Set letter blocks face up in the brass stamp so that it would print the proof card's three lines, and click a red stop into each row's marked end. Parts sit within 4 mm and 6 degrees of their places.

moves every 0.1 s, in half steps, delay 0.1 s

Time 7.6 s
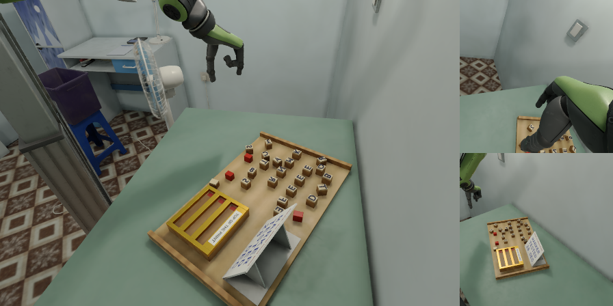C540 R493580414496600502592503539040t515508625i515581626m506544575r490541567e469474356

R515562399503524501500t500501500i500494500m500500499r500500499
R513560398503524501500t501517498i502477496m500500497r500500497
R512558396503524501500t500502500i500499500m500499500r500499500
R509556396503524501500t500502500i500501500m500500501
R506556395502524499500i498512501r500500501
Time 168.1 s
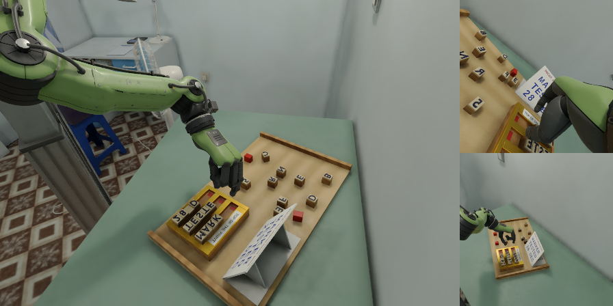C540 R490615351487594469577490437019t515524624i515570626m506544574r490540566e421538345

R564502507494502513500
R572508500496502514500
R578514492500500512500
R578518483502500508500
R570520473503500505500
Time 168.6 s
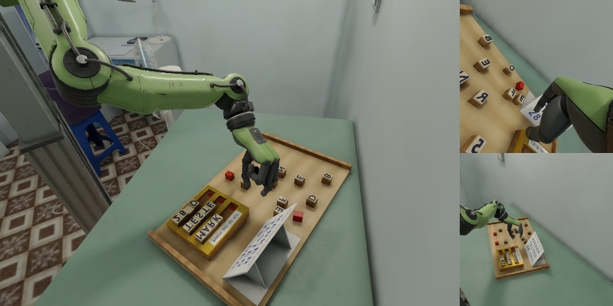C540 R509618350476591467577497436019t515524624i515570626m506544574r490540566e435547360

R555520468504498502500
R538518469503498501500
R519512477
hold
hold
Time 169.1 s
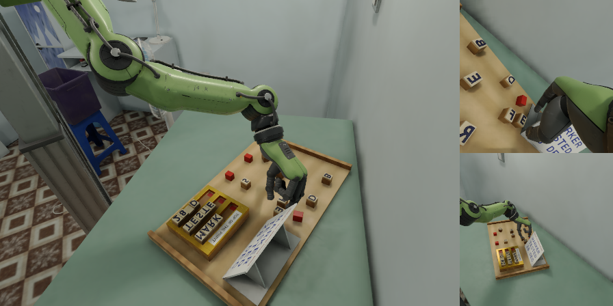C540 R518622344474592469577501436019t515524624i515570626m506544574r490540566e444547367

R499498498
hold
R500500500500500500500
R500506500
R500518500504500500500
R499528498
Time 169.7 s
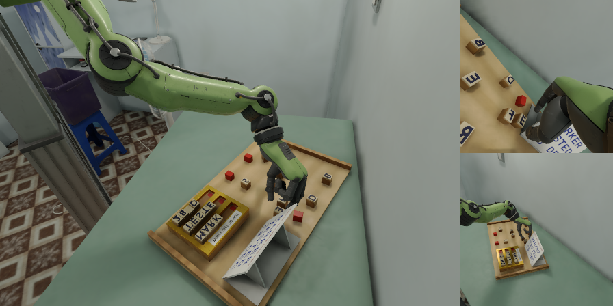C540 R518623344474592470577501436019t515524624i515570626m506544574r490540566e444547368

R499528498504500500500
R500522500504500500500
R500518500
R501514502503500501500t500505500i500493499
R500510500
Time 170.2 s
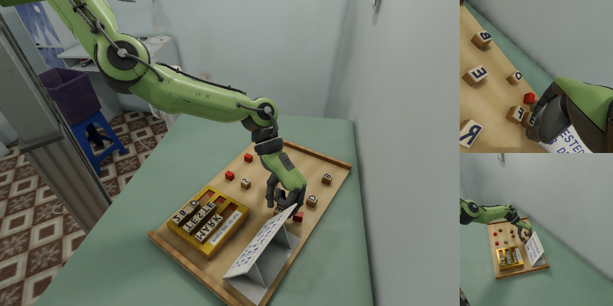C540 R518629344474593474577504436018t515524624i515570626m506544574r490540566e446548372

hold
R500502500t500504500i501496500
Rt500504500i501496500
Rt500500499i500501500
Rt500506498i500495498m500500499r500500499
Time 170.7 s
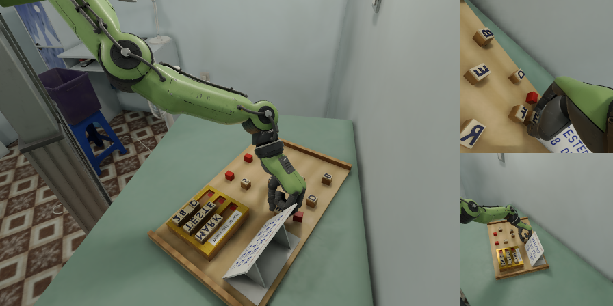C540 R518631344474593474577504436010t515529625i516564626m506544574r490540566e447548372

Rt501512496i501488496m500500497r500500497
Rt501516496i502484495
R500490500t502515496m500500497r500500497
R499474503495500499500m500500497r500500497
R500460507493492500500t502515495m500500497
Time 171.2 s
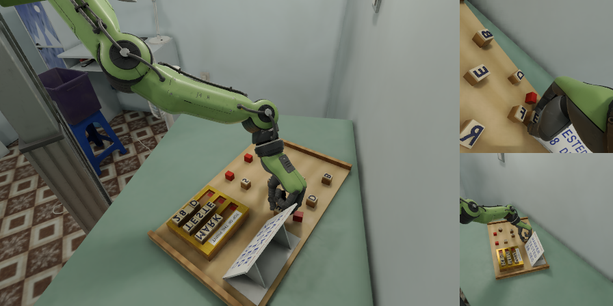C540 R519628344474593473577503436008t515530624i515562625m507544571r490540562e445548370

R498454517491480501500m500500497r500500497
R497454534491464501500m500500497r500501497
R491462552492448502500
R483474563493438504500m500500497r500501498
R480488569497434502500
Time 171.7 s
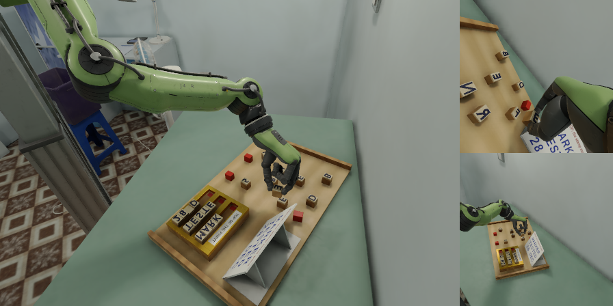C540 R517617354487590458595500470008t515531624i515562625m507544567r490542558e434546358

R476496571499434503500m500500497r500501498
R472500572499434503500
R472506567500436500500
R471516563500440500500
R473522553500448500500
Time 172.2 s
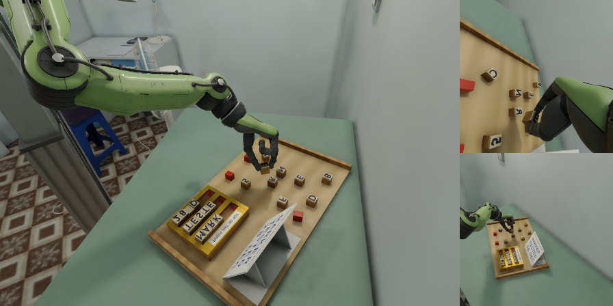C540 R510617372513589456595501530008t515531624i515562625m507544564r490542556e424543350

R477526544499458498500
R481524534499466498500
R483518523501476497500
R489518513502486499500
R494522506500494500500
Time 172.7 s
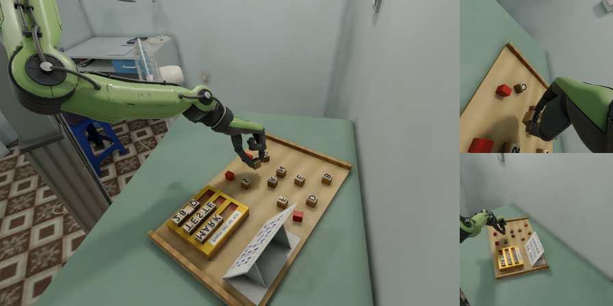C540 R506623380526588461583500556008t515531624i515562625m507544564r490542556e419545351

R499526503
R501526502501500502500
R500522500
R500516500
R498512501t500507498i501492498
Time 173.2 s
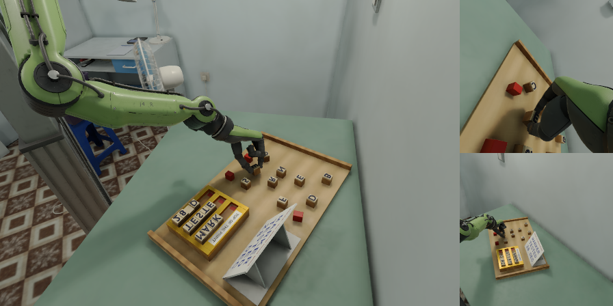C540 R506629380526589461583501556008t515531624i515562625m507544564r490542556e418549355

R500508500t500501500i500499500
R500504500t500499500i500501500
R500502500t500497500i500503500
Rt500496500i500504500
hold
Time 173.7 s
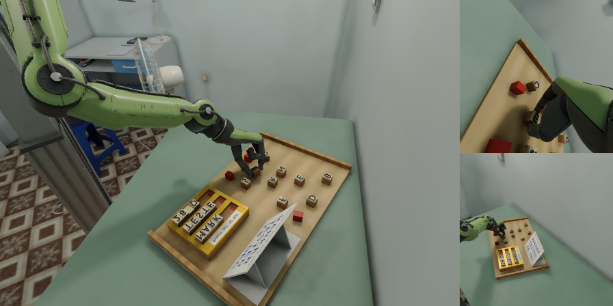C540 R506631380526589461583501556012t515528624i515566625m507544564r490542556e418550356

Ri500503500m500499503r500499502
Rt500498500i500502500m500499506r500499505
Rr500498508
R500496500i500501500m500500506
R500488500t500499501m500500502r500499505
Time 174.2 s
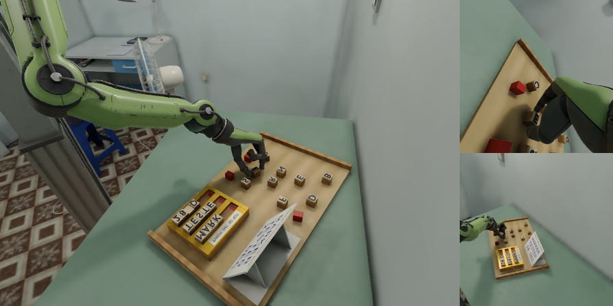C540 R506630380526589461583501556016t515525624i515569625m507543570r490540563e418550356

R502480499502504499500m500500502
R503474498503512501500m499500502r500500502
R506476494506524503500
R508482491512536505500m500500502
R512488489516548504500m500500502
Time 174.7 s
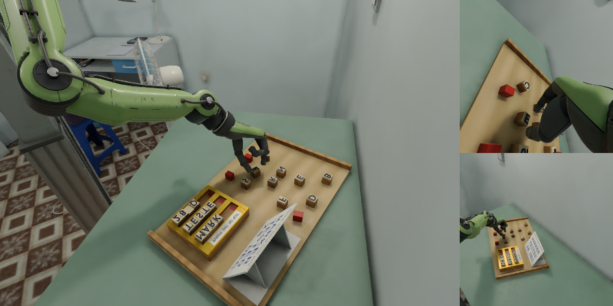C540 R507625379517591463591500541017t515524625i515570625m506543573r490540566e420548354

R514490488518556503500
R513490486517558502500
R510490485516560500500
R507490484516562500500
R505490485513564499500
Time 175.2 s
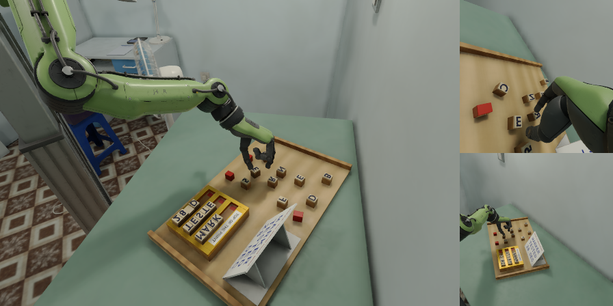C540 R509623376498597474599499487017t515524625i515570625m506543574r490540566e425549358

R504492486512564497500
R502494487511564496500
R498494489510564494500
R497494490509564492500
R496496493508564493500
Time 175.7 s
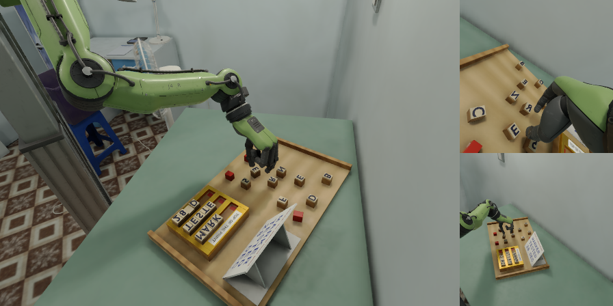C540 R509621373491599490573500432017t515524625i515570625m506543574r490540566e430552364

R495498496507564492500
R495498499505564493500
R493498500504564491500
R492500502501564490500
R491500505501564490500
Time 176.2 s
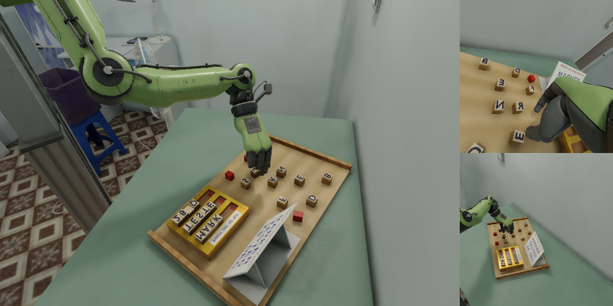C540 R508621373496600499521500402017t515524625i515570625m506543574r490540566e436555373

R492500509498562489500
R492502514497562490500
R493500516495560491500
R492500518494558490500
R490502519491558489500
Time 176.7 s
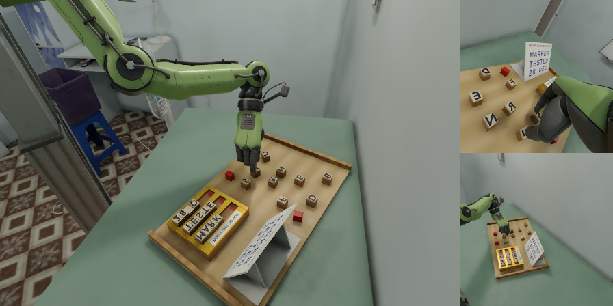C540 R506622377505600495464498407017t515524625i515570625m506543574r490540566e444555384

R492502523490558490500
R493500525488554491500
R494500526488550491500
R495500524489542493500
R495498519490532494500
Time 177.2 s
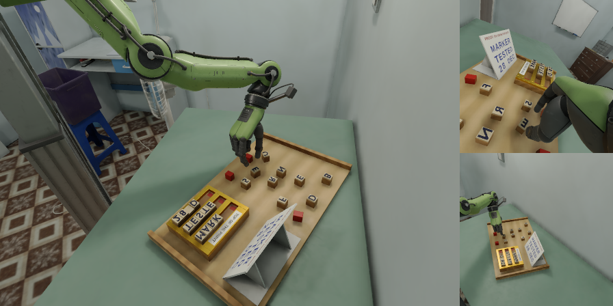C540 R504622383509598481424494435017t515524625i515570625m506543574r490540566e452553396

R495498512494520497500
R499500505497510499500
hold
hold
hold
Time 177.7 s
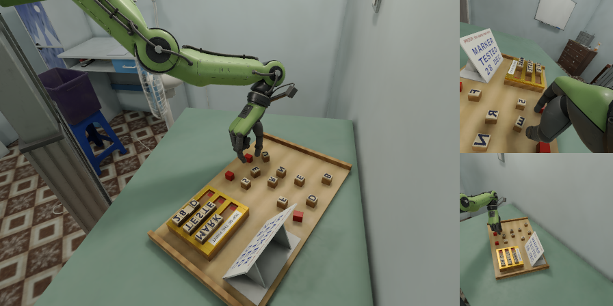C540 R504622384508597477418494444017t515524625i515570625m506543574r490540566e454552398

R508512486502498499500
R516524472503500498500
R516528475504500500500
R509526488504500500500
R502522496503500498500
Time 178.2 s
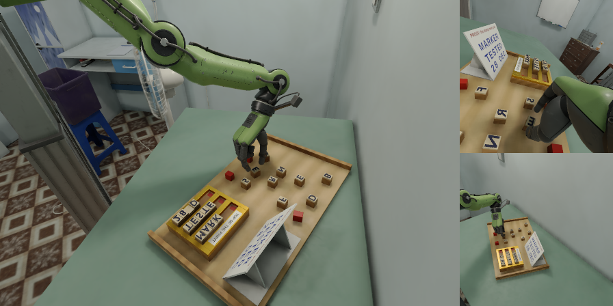C540 R506628380508598480418496443017t515524625i515570625m506543574r490540566e459549400

R500516500t500506500i500496500
R500510500502500499500i500495500
R500508500t500506500
Rt500505500i500495500
Ri500495500
